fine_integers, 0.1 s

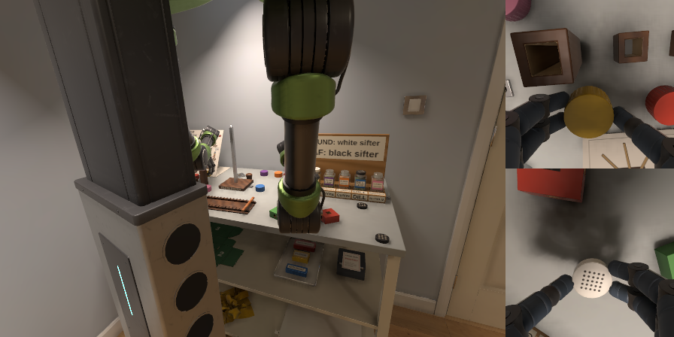R 521 -3 51, 0 0 -100, -91 42 0, 33, tips 0 -24 145, 12 26 147, -12 26 146. L 529 626 57, 0 1 -100, -10 100 1, 40, tips 0 29 145, 12 -28 146, -12 -28 147. Base. Camera -277 -403 478, 73 61 -31, 63 -78 -6
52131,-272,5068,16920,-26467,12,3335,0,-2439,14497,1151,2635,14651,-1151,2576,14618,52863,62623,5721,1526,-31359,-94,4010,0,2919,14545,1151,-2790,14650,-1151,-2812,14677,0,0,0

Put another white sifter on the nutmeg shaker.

52823,-844,5701,16921,-26469,12,1841,0,-1924,14358,1151,2253,14576,-1152,2194,14549,53063,62011,6687,1257,-31466,24,2516,0,2407,14473,1151,-2412,14587,-1151,-2314,14579,7,-4,-1
